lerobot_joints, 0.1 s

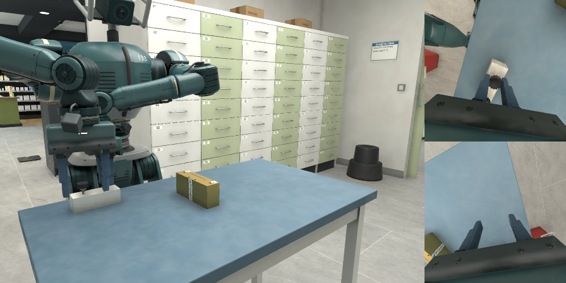R joints 105 44 -115 93 -80 76 -126, 498 -238 128, 0 0 -100, -16 -99 0, 58. L joints 86 -11 -102 94 -95 79 26, 291 -136 66, 1 1 -100, 98 18 1, 24. Torso joints 432. Base. Camera 1056 -373 320, -77 61 -19, 62 79 0
{"right_j1.pos": 104.6, "right_j2.pos": 44.0, "right_j3.pos": -114.6, "right_j4.pos": 92.9, "right_j5.pos": -79.9, "right_j6.pos": 75.6, "right_j7.pos": -125.6, "right_grip.pos": 53, "left_j1.pos": 86.2, "left_j2.pos": -11.0, "left_j3.pos": -102.1, "left_j4.pos": 93.7, "left_j5.pos": -94.7, "left_j6.pos": 79.5, "left_j7.pos": 26.0, "left_grip.pos": 22, "t1.pos": 432.0, "forward.pos": 0.0, "left.pos": 0.0, "turn_left.pos": 0.0}

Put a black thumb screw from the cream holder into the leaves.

{"right_j1.pos": 104.6, "right_j2.pos": 44.0, "right_j3.pos": -114.6, "right_j4.pos": 92.9, "right_j5.pos": -79.9, "right_j6.pos": 75.6, "right_j7.pos": -125.6, "right_grip.pos": 53, "left_j1.pos": 87.5, "left_j2.pos": -10.8, "left_j3.pos": -100.6, "left_j4.pos": 94.4, "left_j5.pos": -93.5, "left_j6.pos": 80.7, "left_j7.pos": 26.1, "left_grip.pos": 13, "t1.pos": 432.1, "forward.pos": 0.1, "left.pos": 0.2, "turn_left.pos": 0.0}
